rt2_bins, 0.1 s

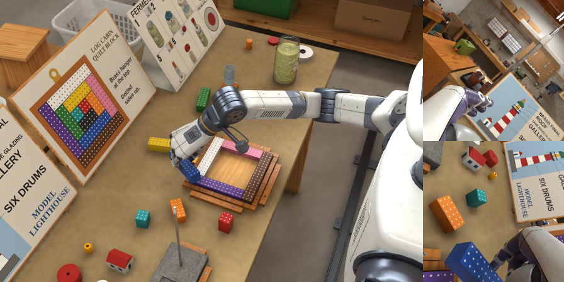R 583 -148 81, 27 -17 -95, 57 82 2, 13, tips 15 27 124, 15 66 125, 6 44 66, -10 41 59, -22 41 53. L 454 421 257, 65 -76 -6, -76 -65 -3, 96, tips 15 12 123, 21 -106 124, 4 -106 125, -13 -107 122, -28 -104 102. Base. Camera 197 569 1043, 27 -62 -74, -92 -39 0

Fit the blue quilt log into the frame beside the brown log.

0 113 121 128 126 129 103 255 128 128 128 128 128 128 128 128 128 128 128 128 128 128 128 128 128 128 128 128 128 0 128 128 128 128 128 128 128 128 128 128 128 128 128 128 128 128 128 128
